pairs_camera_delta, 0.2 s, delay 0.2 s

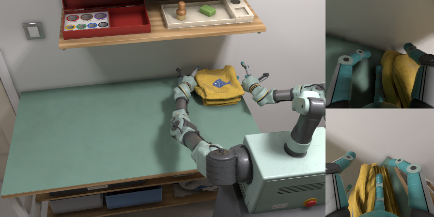R 428 -180 1802, -22 -52 82, 8 83 55, 68, tips 0 -68 146, 28 16 147, -23 12 148. L 157 -169 1840, 26 -40 88, 46 -75 -48, 70, tips 0 68 147, 28 -16 147, -23 -16 149. Base. Camera 1993, 1 -71 -70

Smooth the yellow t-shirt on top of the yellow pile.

R: position x=+0 y=+0 z=+0 rotation rx=+0.0 ry=-0.1 rz=+0.1 grip=-1 thumb thumb_x=+0 thumb_y=+0 thumb_z=+0 index index_x=+1 index_y=+0 index_z=+0 middle middle_x=+1 middle_y=+0 middle_z=-1 | L: position x=-2 y=-3 z=-1 rotation rx=+0.1 ry=-0.1 rz=-0.1 grip=-3 thumb thumb_x=+0 thumb_y=+0 thumb_z=+1 index index_x=+0 index_y=+0 index_z=+0 middle middle_x=+3 middle_y=+3 middle_z=-2 | base forward=+0 left=+0 turn_left=+0.0
